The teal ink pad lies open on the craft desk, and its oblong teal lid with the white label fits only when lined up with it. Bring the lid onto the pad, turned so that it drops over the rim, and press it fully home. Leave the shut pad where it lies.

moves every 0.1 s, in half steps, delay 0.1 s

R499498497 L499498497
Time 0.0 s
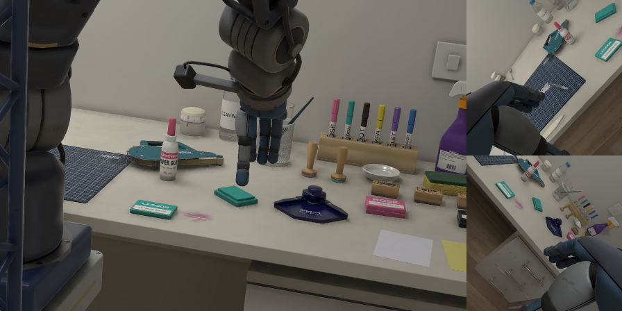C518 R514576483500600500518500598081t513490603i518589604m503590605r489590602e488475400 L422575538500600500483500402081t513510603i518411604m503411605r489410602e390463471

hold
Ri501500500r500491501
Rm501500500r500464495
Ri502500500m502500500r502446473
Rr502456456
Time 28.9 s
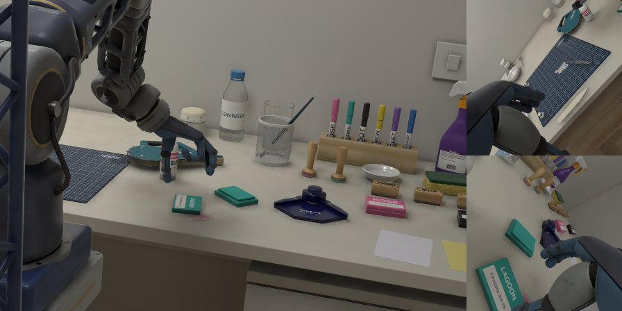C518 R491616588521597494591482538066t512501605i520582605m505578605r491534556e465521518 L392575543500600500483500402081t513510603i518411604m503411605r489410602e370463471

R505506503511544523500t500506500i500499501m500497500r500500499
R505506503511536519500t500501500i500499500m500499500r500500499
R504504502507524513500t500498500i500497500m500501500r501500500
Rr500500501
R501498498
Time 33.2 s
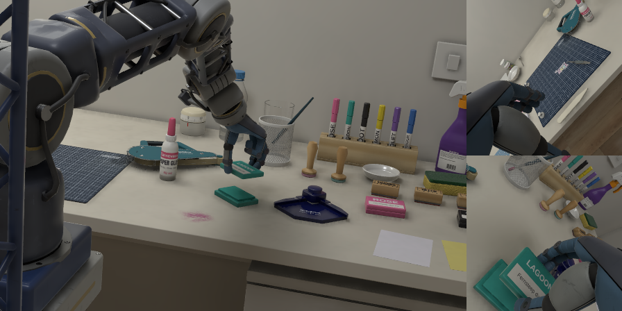C518 R516616605501600500579500561048t513509605i520570606m505569605r491536548e487534514 L392575543500600500482500402081t513510603i518411604m503411605r489410602e370463471

R496514500
R496522500500498500500
R496528498
R497530496501498498500
R498524499
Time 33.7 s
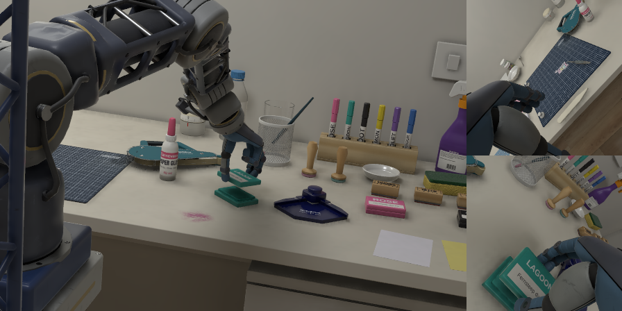C518 R515620606500600500578500562048t513509605i520570606m505569605r491536548e487538515 L392575543500600500483500402081t513510603i518411604m503411605r489410602e370463471

R498516499
R499512497
R499510497
R501508498
R501506498
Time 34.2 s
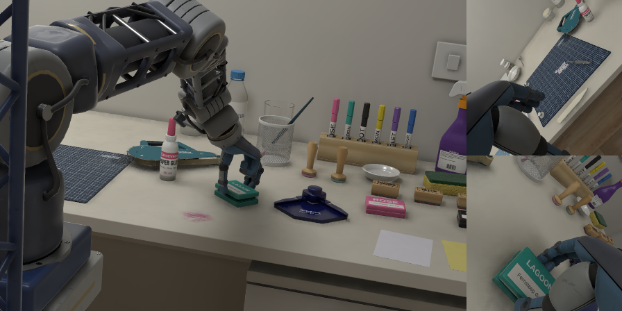C518 R514627605501600500578499563048t513509605i520570606m505569605r491536548e486541516 L392575543500600500483500402081t513510603i518411604m503411605r489410602e370463471

R499504497
R499502497
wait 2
Rt499509499i500497499m500494499r500500499
Rt500503500i500499500m500498500
Rt500499500i500501500m500501500r500500501
Rt500497500i500503500m500503500r500500501
Rt500497500i500503500m500503500
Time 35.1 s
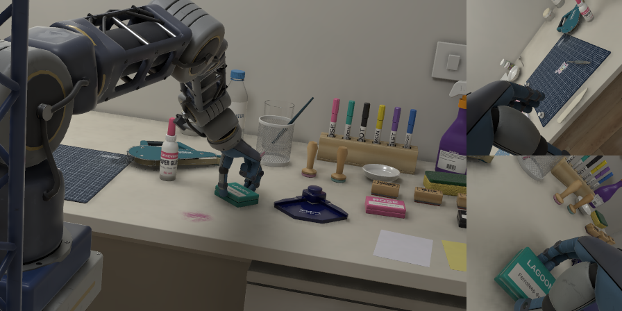C518 R514628606501600500578499563049t512509605i520570605m505570605r491536547e486543516 L392575543500600500483500402081t513510603i518411604m503411605r489410602e370463471

hold
R500496500m500502500r500499502
R500488500t500499500m500502500r500499504
R502480501r500498505
R513472506504498497500i500501500r500499505
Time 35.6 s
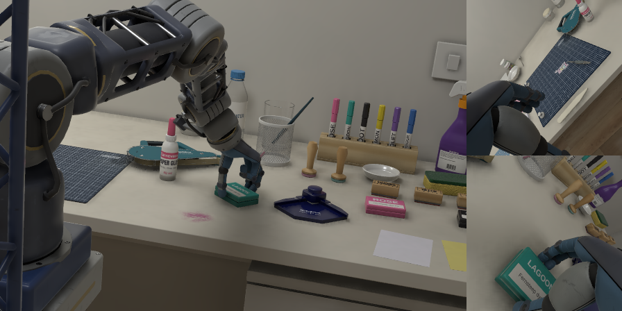C518 R514628606501600500578499563055t512506605i520573606m506573605r491535549e486542516 L392575543500600500483500402081t513510603i518411604m503411605r489410602e370463471

R521472511504498496500
R528484516504500496500r500500502
R529500519504500496500
R518510513r500500501
R506510505501500498500
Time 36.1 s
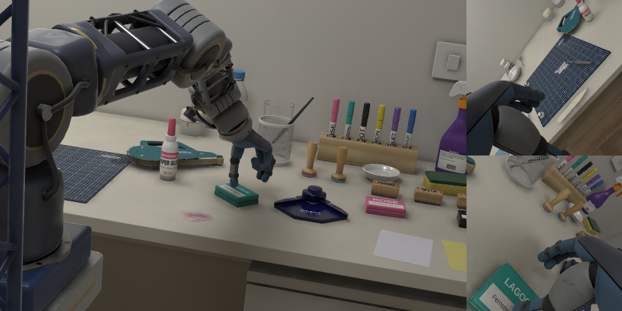C518 R520623609504600503577495563056t512505605i520574606m506574605r491534555e486546516 L392575543500600500483500402081t513510603i518411604m503411605r489410602e370463471

R503510499
R501512498
R499518497
R498522495
R498528495501500498500
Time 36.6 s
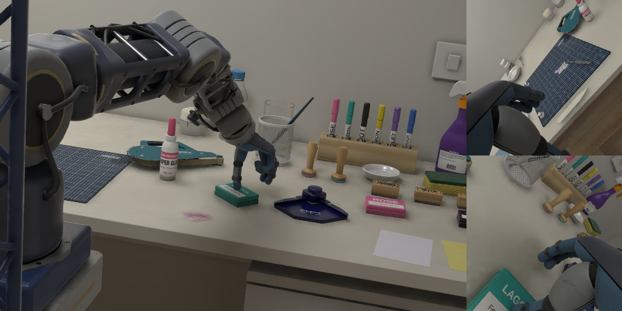C518 R522625611505600504577494563059t512503604i520574606m506574605r491534555e485550516 L392575543500600500483500402081t513510603i518411604m503411605r489410602e370463471

R498532495
Rt501503500
Rt501504500
R496532494
Rt501504501
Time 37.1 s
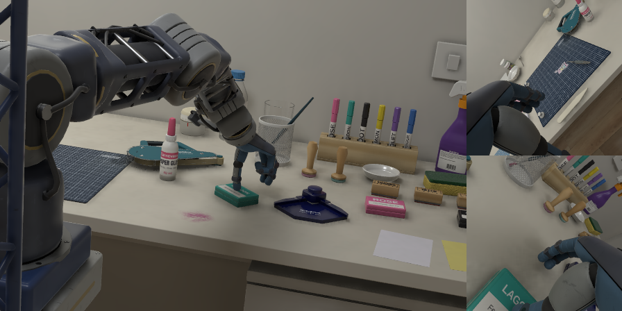C518 R522625611504600504577495563059t512503604i520574606m506574605r491534555e485551516 L392575543500600500483500402081t513510603i518411604m503411605r489410602e370463471

R498530495t501504501
R498518495
R496498494
R495464488t500504501
R494426481t500502501
R488408470t500498500
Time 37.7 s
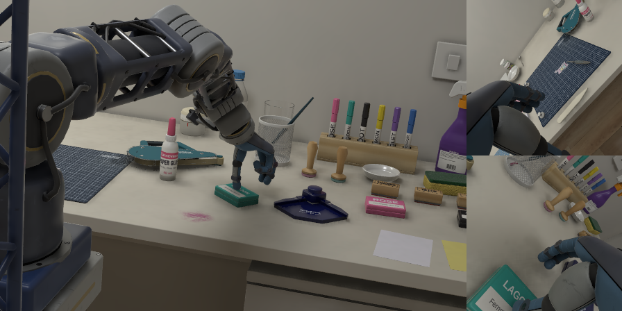C518 R521623610504600503577495563055t513507605i520574606m506574605r491534555e487545516 L392575543500600500483500402081t513510603i518411604m503411605r489410602e370463471

R482416455
R479432447
R479448447
R483466458t500499500
R489482472
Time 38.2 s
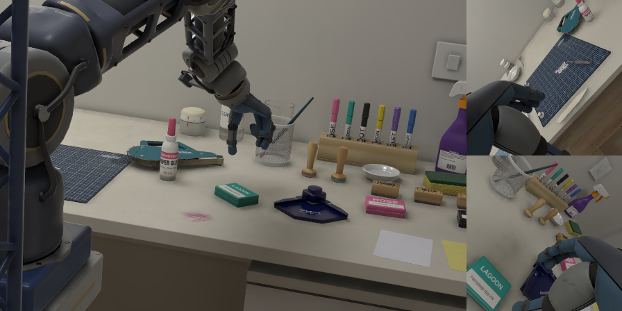C518 R517603598506600504577493563056t513505605i520574606m506574605r491534555e489516508 L392575543500600500483500402081t513510603i518411604m503411605r489410602e370463471

R494492486
hold
hold
hold
hold
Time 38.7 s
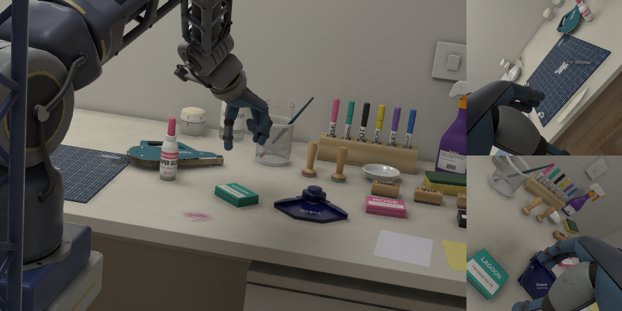C518 R515600595506600504577493563057t513504605i520574606m506574605r491534555e488512505 L392575543500600500483500402081t513510603i518411604m503411605r489410602e370463471

hold
hold
hold
hold
hold
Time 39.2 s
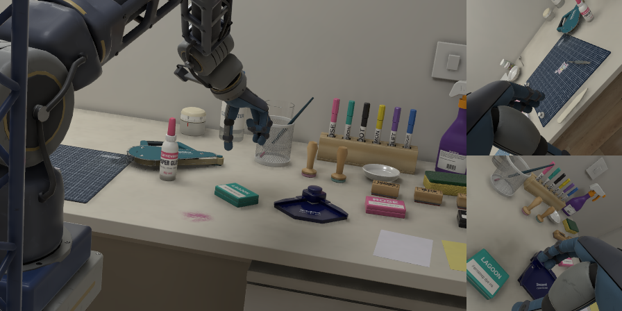C518 R515600595506600504577493563057t513504605i520574606m506574605r491534555e488512505 L392575543500600500483500402081t513510603i518411604m503411605r489410602e370463471

done
